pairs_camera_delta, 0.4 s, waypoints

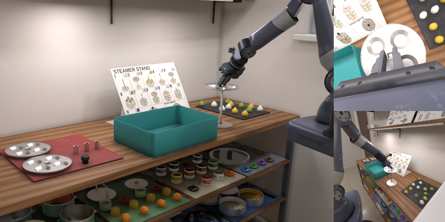R 260 -131 1834, -38 63 68, 82 -12 57, 17. Base. Camera 543, 3 -97 -26

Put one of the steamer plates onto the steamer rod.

position x=+3 y=+108 z=+33 rotation rx=+0.5 ry=+0.1 rz=+0.0 grip=-17 | base forward=+0 left=+0 turn_left=+0.0
